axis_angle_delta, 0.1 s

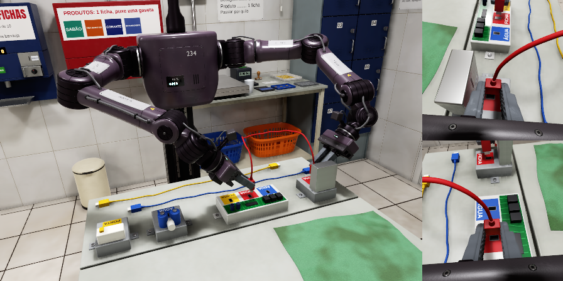R 531 87 82, -1 74 -67, 100 2 0, 21. L 524 321 83, 5 -75 -66, -100 -5 -3, 21. Base. Camera 1199 -199 520, -89 24 -39, 28 96 -5

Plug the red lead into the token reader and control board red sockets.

right position: 0.0 0.0 0.0; rotation: -0.30 0.35 0.89 0.1; gripper: 0.0
left position: 0.0 0.0 0.0; rotation: 0.22 0.69 -0.69 0.1; gripper: 0.0
